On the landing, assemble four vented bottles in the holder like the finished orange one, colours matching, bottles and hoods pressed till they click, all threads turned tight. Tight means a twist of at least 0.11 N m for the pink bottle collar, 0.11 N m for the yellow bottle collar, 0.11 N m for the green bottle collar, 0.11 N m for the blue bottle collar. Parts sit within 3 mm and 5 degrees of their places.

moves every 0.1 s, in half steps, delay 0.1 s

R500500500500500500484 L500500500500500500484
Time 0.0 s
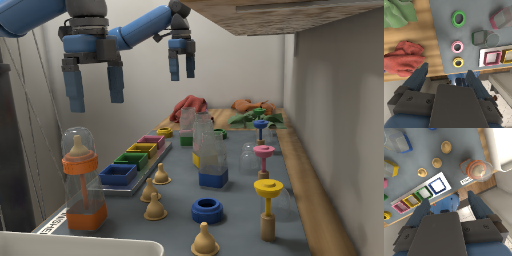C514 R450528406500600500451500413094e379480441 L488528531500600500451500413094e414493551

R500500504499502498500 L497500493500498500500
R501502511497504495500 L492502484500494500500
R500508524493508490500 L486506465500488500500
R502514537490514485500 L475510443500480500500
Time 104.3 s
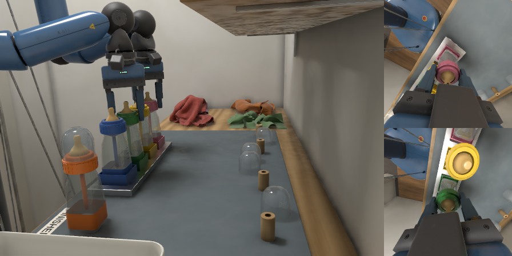C514 R456544441500600500598500518055e381498417 L463544483500600500598500518055e392499516

R500506500500608500500 L500506500500608500500
R500506500500608500500 L500506500500608500500
R500506500500608500500 L500506500500608500500
R500506500500608500500 L498506500500608500500
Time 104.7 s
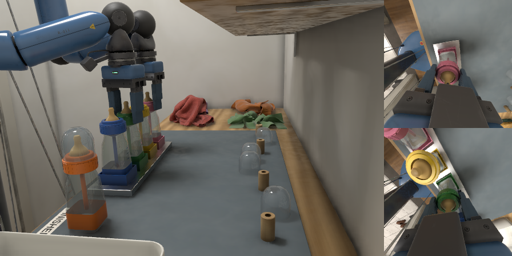C514 R456544441500600500580500440055e381498417 L463544482500600500580500440055e392499516

R500506500500608500500 L498506500500608500500
R500506500500608500500 L498506500500608502500
R500506500500608500500 L498506500500608502500
R500506500500610500500 L498506500500610500500
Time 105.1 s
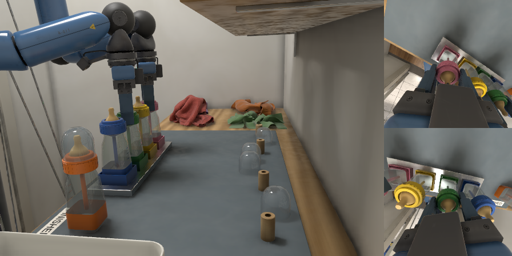C514 R456544441500600500511500401055e381498417 L463544482500600500511500401055e392499516

R500506500500608500500 L498506500500608500500
R500506500500608500500 L498506500500608502500
R500506500500608500500 L498506500500608502500
R500506500500608500500 L498506500500608500500
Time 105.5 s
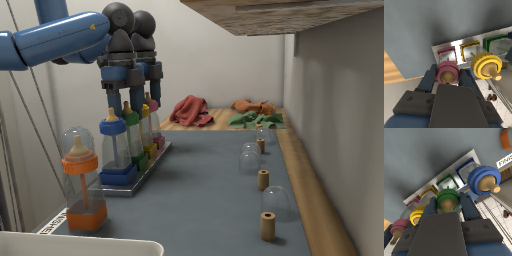C514 R456544441500600500435500424055e381498417 L463544482500600500435500424055e392499516

R500506500500608500500 L498506500500608500500
R500506500500608500500 L498506500500608500500
R500506500500608500500 L498506500502608500500
R500506500500608500500 L500506500502610500500
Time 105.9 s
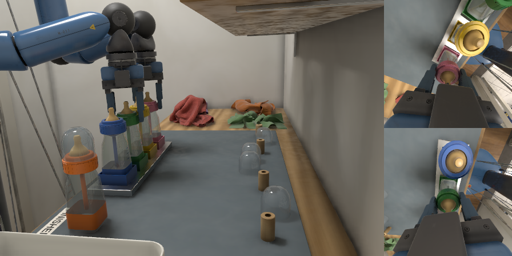C514 R456544441500600500400500496055e381498417 L463544482500600500400500495055e392499516

R500506500500608500500 L500506500500608500500
R500506500500608500500 L500506500500606500500
R500506500500598500500 L500506500500596500500
R500506500500582500510 L500506500500582500510
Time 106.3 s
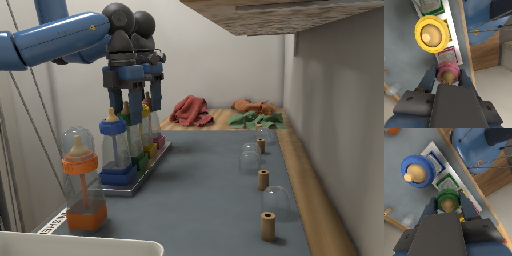C514 R456544441500600500428500569055e381498417 L463544482500600500427500569055e392499516

R500506500500548500509 L500506500500548500509
L500506500500518500500
hold
hold
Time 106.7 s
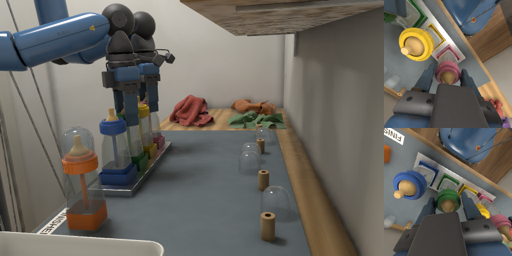C514 R455545441500600500451500587063e380498417 L463545482500600500451500587064e392499516

hold
R498498500500494500500 L498498500500494500500
R498498500500466500500 L498498500500464500500
R500500500500434500500 L500500500500432500500
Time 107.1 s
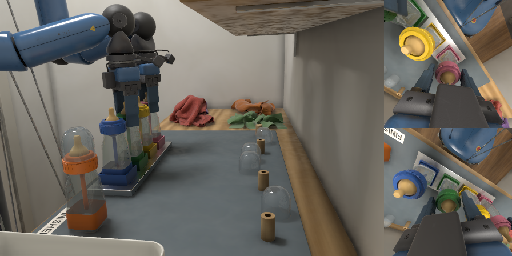C514 R455545441500600500446500584064e380498417 L463545482500600500447500585064e392499516

R500500500500410500500 L500500500500410500500
R502500500500398500500 L500500500500398500500
R500500500500394500500 L500500500500394500500
R500500500500392500500 L500498500500392500500
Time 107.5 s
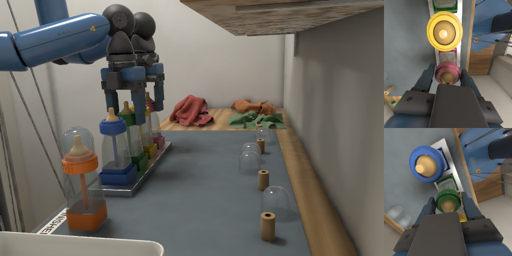C514 R456545441500600500405500531064e380498417 L463545482500600500405500531064e391499516

R500498500500390500500 L500498500500392500500
R500498500500392500500 L500500500500392500500
R500500500500392500500 L500500500500392500500
R500500500500392500500 L500500500500392500500
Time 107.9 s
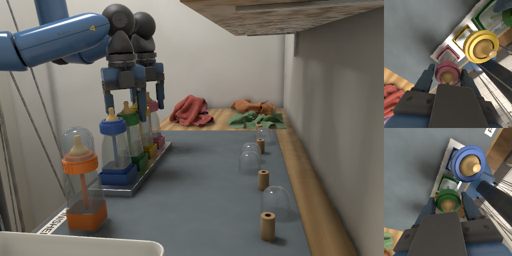C514 R456545441500600500413500451064e380498417 L463545482500600500413500451064e392499516

R500500500500392500500 L500498500500392500500
R498498500500394500500 L500498500500392500500
R498498500500392500500 L500500500500392500500
R500500500500392500500 L498500500500392500500
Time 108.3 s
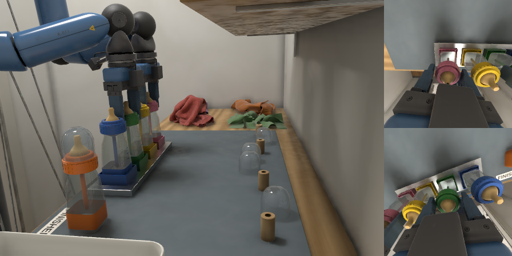C514 R455545441500600500476500403064e380498417 L463545482500600500476500403064e392499516

R500500500500392500500 L500500500500392500500
R500498500500392500500 L500500500500392500500
R500498500500392500500 L500498500500392500500
R500500500500392500500 L500498500500392500500
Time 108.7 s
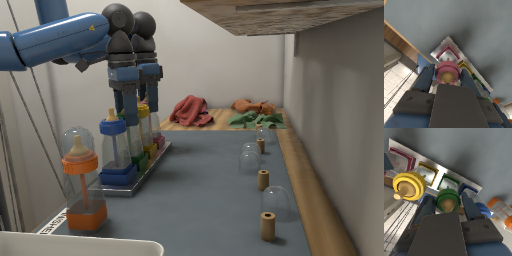C514 R455545441500600500555500416064e380498417 L463545482500600500555500416064e392499516

R500500500498392500500 L500500500500392500500
R500500500498392500500 L498500500500392500500
R500498500500392500500 L498498500500392498500
R500498500500392500500 L500498500500392498500
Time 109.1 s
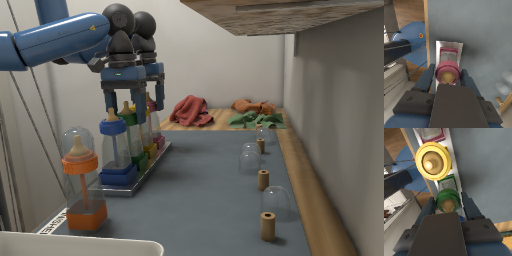C514 R456545441500600500596500473064e380498417 L463545482500600500596500473064e392499516

R500500500500392500500 L500500500500394500500
R498500500500394500500 L500500500500394500500
R500498500500404500500 L500498500500402500500
R500498500500420500500 L500498500500420500500
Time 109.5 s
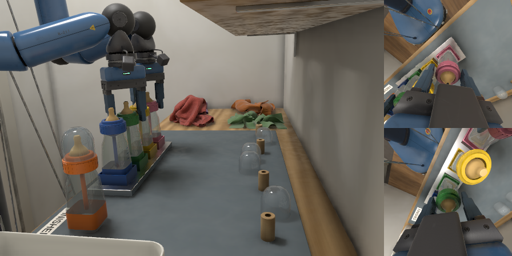C514 R456545441500600500586500551064e380498417 L463545482500600500586500551064e392499516

R500500500500452500500 L500500500500454500500
L500500500500484500500
hold
R500500500500500500488 L500500500500500500488
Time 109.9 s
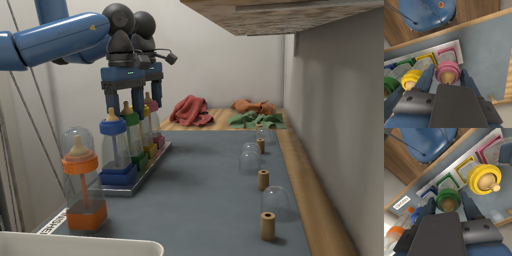C514 R456545441500600500560500580064e380498417 L463545482500600500560500580064e392499516

hold
hold
hold
hold
hold
